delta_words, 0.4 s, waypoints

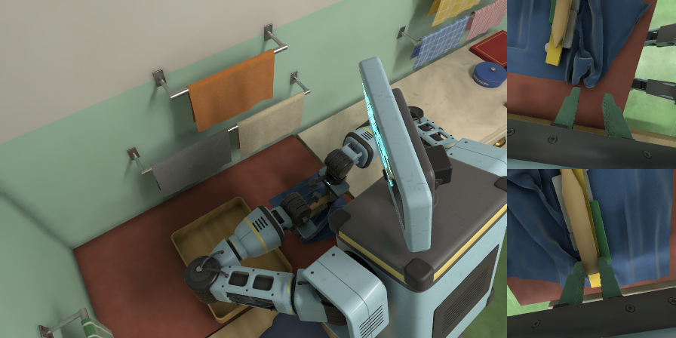R 247 1176 661, 0 100 -1, -53 1 85, 21. L 133 1117 498, 20 97 12, 54 0 -84, 33. Base. Camera 1220, -3 83 55, 100 3 0

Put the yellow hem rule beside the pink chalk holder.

R down 3 near 1 tipaway 0 close 10 L right 0 B500500500
